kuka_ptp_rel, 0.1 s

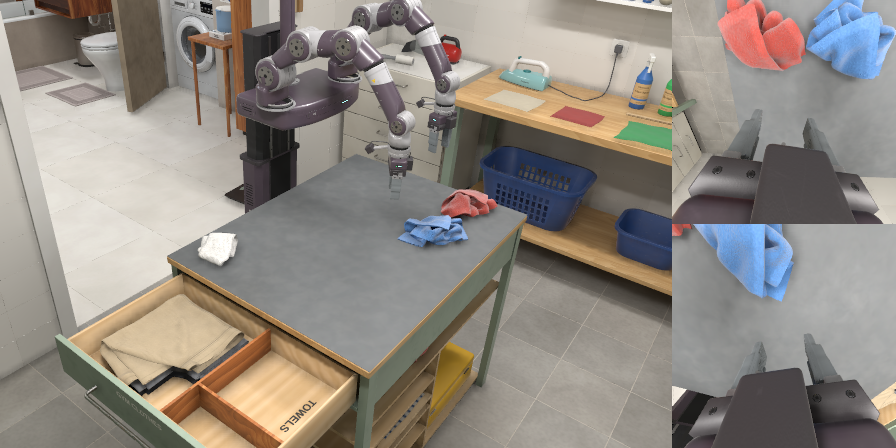R joints -5 46 20 77 0 37 -32, 521 -146 1025, -1 0 -100, 60 -80 0, 56. L joints -5 36 22 83 -1 38 -3, 506 149 1073, 1 0 -100, -15 -99 -1, 60. Torso joints 883. Base. Camera 1362 -1584 1911, -51 69 -52, 79 61 4

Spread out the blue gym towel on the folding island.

R: PTP_REL {A1 -0.22, A2 1.95, A3 -0.48, A4 -1.83, A5 -0.26, A6 0.67, A7 -2.93}
R: GRIP(51.6)
